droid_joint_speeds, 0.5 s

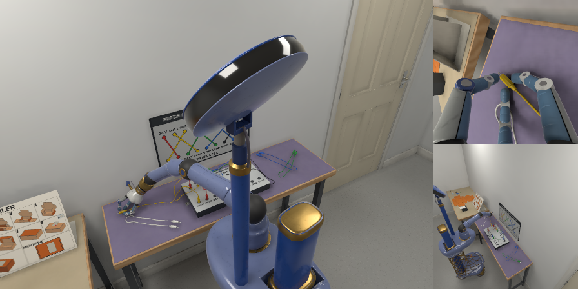R joints -13 80 13 50 51 36 81, 696 368 19, 22 70 -68, -20 -65 -73, 25, tips 0 -21 146, 18 9 146, -19 9 146. Torso joints 594. Base. Camera -504 500 1157, 69 -44 -57, -57 -82 -6

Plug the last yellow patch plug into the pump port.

[0.00, 0.01, 0.00, -0.02, 0.00, 0.00, 0.00, 0.91, 0.000, 0.016, 0.000, -0.013, -0.006, 0.000, 0.014, -0.009, 0.000, 0.000, 0.000, 0.000, 0.000]
